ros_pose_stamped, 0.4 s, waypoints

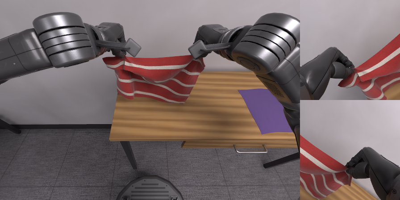R 467 -148 1127, 42 6 -90, 90 12 43, 0, tips 13 42 124, 23 48 125, 4 51 126, -12 47 122, -27 49 109. L 469 90 1131, 42 -8 -91, -89 15 -42, 0, tips 14 -43 124, 20 -52 126, 2 -48 126, -13 -47 122, -28 -49 110. Base. Head 0 50. Camera 88 0 1378, 61 0 -79, 0 -100 0
right_pose: {position: {x: 0.4674, y: -0.1482, z: 1.1273}, orientation: {x: 0.641, y: 0.736, z: 0.166, w: 0.142}}
right_gripper: {position: 0.0000}
right_thumb: {thumb_x: 0.0125, thumb_y: 0.0425, thumb_z: 0.1243}
right_index: {index_x: 0.0227, index_y: 0.0478, index_z: 0.1249}
right_middle: {middle_x: 0.0037, middle_y: 0.0506, middle_z: 0.1259}
right_ring: {ring_x: -0.0122, ring_y: 0.0465, ring_z: 0.1218}
right_little: {little_x: -0.0272, little_y: 0.0491, little_z: 0.1095}
left_pose: {position: {x: 0.4690, y: 0.0895, z: 1.1307}, orientation: {x: -0.628, y: 0.747, z: -0.167, w: 0.139}}
left_gripper: {position: 0.0000}
left_thumb: {thumb_x: 0.0138, thumb_y: -0.0427, thumb_z: 0.1243}
left_index: {index_x: 0.0195, index_y: -0.0521, index_z: 0.1261}
left_middle: {middle_x: 0.0019, middle_y: -0.0479, middle_z: 0.1259}
left_ring: {ring_x: -0.0126, ring_y: -0.0470, ring_z: 0.1217}
left_little: {little_x: -0.0275, little_y: -0.0490, little_z: 0.1095}
base: {forward: 0.0000, left: 0.0000, turn_left: 0.000}
head: {pan: 0.000, tilt: 0.872}

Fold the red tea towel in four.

right_pose: {position: {x: 0.4672, y: -0.1531, z: 1.1526}, orientation: {x: 0.641, y: 0.735, z: 0.166, w: 0.143}}
right_thumb: {thumb_x: 0.0181, thumb_y: 0.0712, thumb_z: 0.1107}
right_index: {index_x: 0.0187, index_y: 0.0324, index_z: 0.1180}
right_middle: {middle_x: 0.0047, middle_y: 0.0410, middle_z: 0.1211}
right_little: {little_x: -0.0271, little_y: 0.0490, little_z: 0.1095}
left_pose: {position: {x: 0.4687, y: 0.0921, z: 1.1552}, orientation: {x: -0.629, y: 0.748, z: -0.163, w: 0.136}}
left_gripper: {position: 0.0001}
left_thumb: {thumb_x: 0.0182, thumb_y: -0.0713, thumb_z: 0.1099}
left_index: {index_x: 0.0195, index_y: -0.0334, index_z: 0.1180}
left_middle: {middle_x: 0.0047, middle_y: -0.0387, middle_z: 0.1206}
left_ring: {ring_x: -0.0126, ring_y: -0.0465, ring_z: 0.1217}
base: {forward: -0.0001, left: 0.0001, turn_left: 0.000}
